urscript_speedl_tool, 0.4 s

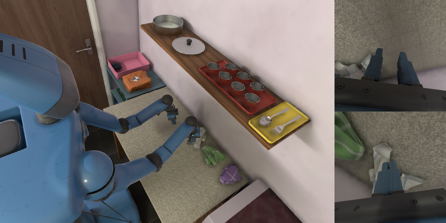R 258 1081 716, 24 97 10, -96 23 13, 2. L 127 1062 860, 29 95 6, 0 -7 100, 31. Base. Camera 1147, 5 75 66, 100 -7 0

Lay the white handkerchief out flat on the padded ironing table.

speedl(in_tool([0.059, -0.031, -0.065, 0.09, -0.08, -0.29]), a=5) # right
rq_move(253) # right
speedl(in_tool([-0.025, -0.027, 0.015, 0.04, 0.10, 0.04]), a=5) # left
rq_move(172) # left
set_base([0.000, 0.000, 0.000])
